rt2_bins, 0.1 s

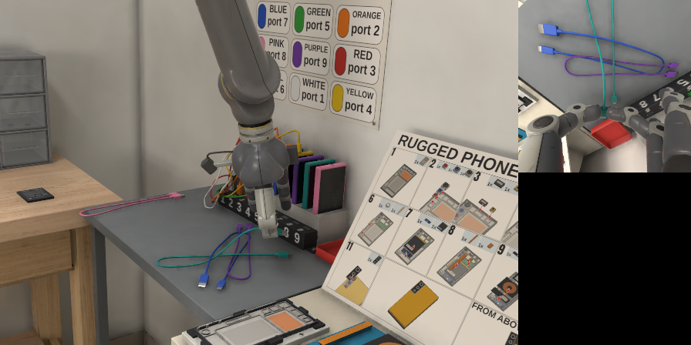R 577 -285 74, 20 -7 -98, 82 55 13, 7, tips 0 -17 159, 30 100 175, 0 13 161, -30 95 176. Base. Camera -263 -810 473, 80 53 -29, 56 -83 4

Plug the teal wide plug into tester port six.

0 124 132 130 136 130 116 255 128 128 128 128 128 128 128 128 128 128 128 128 128 128 128
